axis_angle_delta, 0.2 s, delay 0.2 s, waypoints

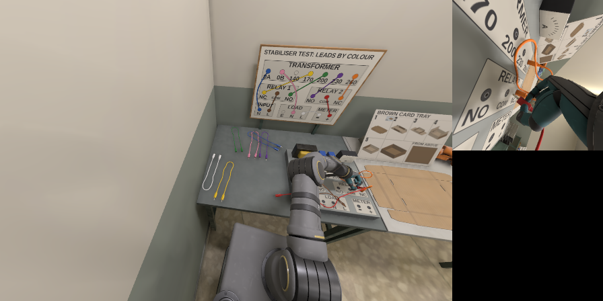R 498 -359 81, -54 -61 -58, 75 -66 0, 2, tips 16 28 90, 15 48 92, 6 38 52. Base. Camera 14 178 765, 62 17 -77, 26 -97 0

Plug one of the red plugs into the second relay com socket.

position: -0.2 0.2 -0.7; gripper: 0.0; thumb: 0.0 0.5 -0.2; index: 0.1 -0.5 -0.3; middle: 0.0 0.0 0.0
base: 0.0 0.0 0.0
